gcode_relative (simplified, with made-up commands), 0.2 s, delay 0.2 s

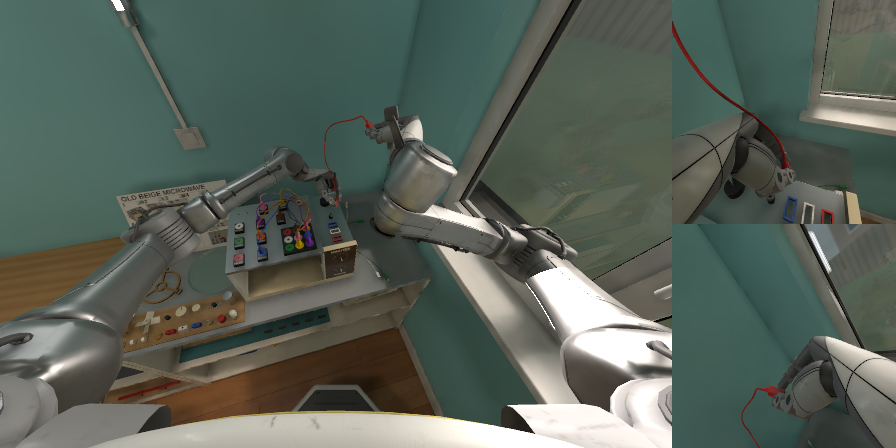R 623 -86 1396, 76 55 -34, 62 -78 11, 0, tips 17 40 135, 17 63 135, 7 48 69, -11 47 60. L 709 3 1101, -33 -40 -86, -77 64 0, 0, tips 17 -41 133, 18 -62 135, 7 -48 68, -11 -47 60. Base. Head 0 49. Camera 136 0 1636, 66 0 -75, 0 -100 0

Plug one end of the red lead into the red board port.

T1 G91 G1 X-24.2 Y5.9 Z-37.4 A2.2 B-0.3 C-1.9 S0.0
T1 M100 (thumb) 0.1 1.7 -0.1
T1 M100 (index) 0.9 -3.1 -1.0
T2 G91 G1 X-8.0 Y25.6 Z7.5 A0.2 B-0.2 C1.6 S0.0
T2 M100 (thumb) 1.3 -0.3 -0.1
